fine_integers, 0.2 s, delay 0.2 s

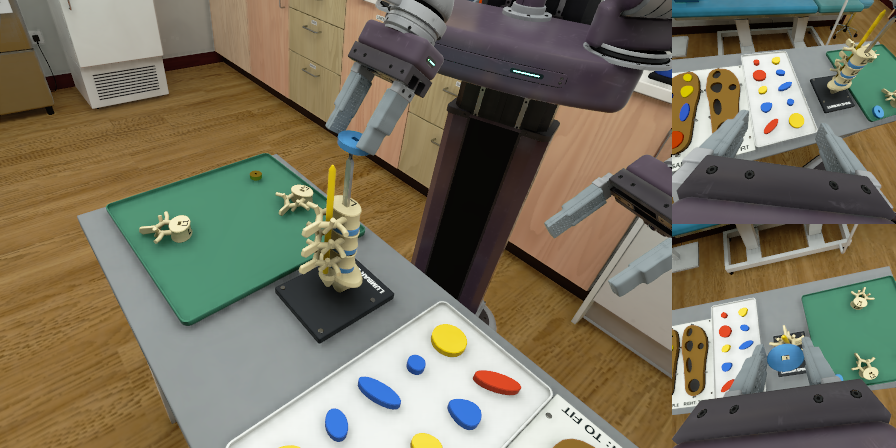R 469 -46 295, 53 -16 -83, -30 -96 0, 49. L 401 244 216, 60 -46 -65, -64 -77 -5, 94. Base. Camera 876 191 532, -66 -41 -63, -57 82 6
46868,-4591,29505,28956,-4391,8815,4935,40105,24360,21621,24923,-9248,11626,9400,0,0,0

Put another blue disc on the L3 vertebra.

47384,-4730,28719,28955,-4392,8830,4611,40121,24355,21613,24923,-9257,11639,9400,-2,-11,-1
